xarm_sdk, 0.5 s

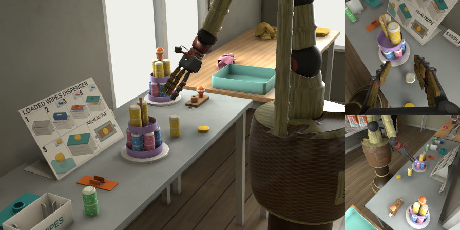R 571 138 222, 20 59 -78, 95 -32 0, 63. Camera -828 1301 901, 71 -59 -39, -65 -75 -5
arm.set_servo_cartesian([571.5, 138.1, 222.1, -180.0, -38.9, 71.3])
arm.set_gripper_position(402)

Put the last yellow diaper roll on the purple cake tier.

arm.set_servo_cartesian([552.2, 85.4, 183.0, -179.6, -38.5, 49.0])
